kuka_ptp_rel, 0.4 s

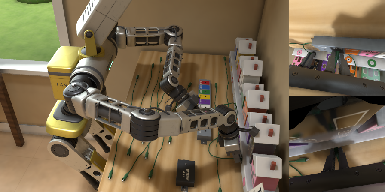R joints 100 33 -112 70 -89 61 -141, 622 -228 36, 34 0 -94, 0 -100 0, 11. L joints 90 15 -105 108 -147 68 90, 500 -52 48, 73 -27 -63, 34 94 0, 11. Torso joints 301. Base. Camera 416 -1077 951, -12 78 -61, 99 14 -2

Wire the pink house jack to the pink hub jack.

R: PTP_REL {A1 0.14, A2 0.44, A3 -0.06, A4 0.81, A5 -0.23, A6 -0.07, A7 0.42}
R: GRIP(22.0)
L: PTP_REL {A1 0.03, A2 0.13, A3 0.14, A4 0.12, A5 0.05, A6 -0.06, A7 0.00}
L: GRIP(22.0)
